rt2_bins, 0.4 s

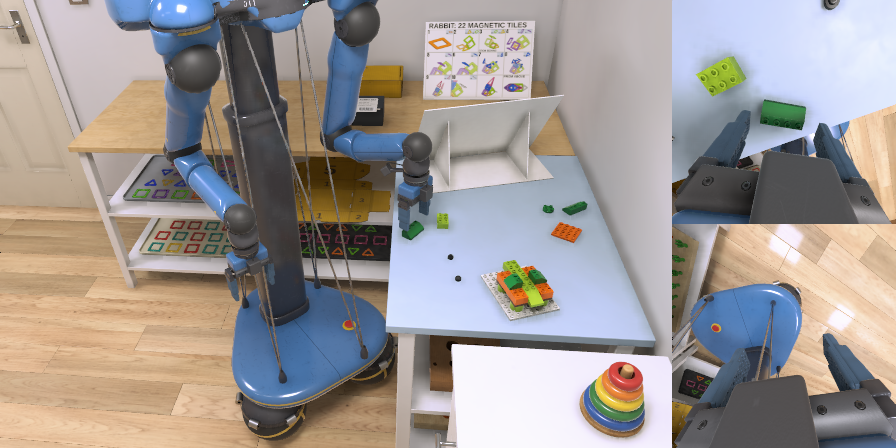R 180 -212 734, 0 0 -100, 0 -100 0, 94. L 286 247 816, 0 0 -100, 24 -97 0, 82. Base. Camera 1236 -593 1756, -68 42 -60, 56 83 -5

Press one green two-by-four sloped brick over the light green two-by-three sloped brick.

0 128 128 128 128 128 128 0 127 129 105 128 128 128 34 128 128 128
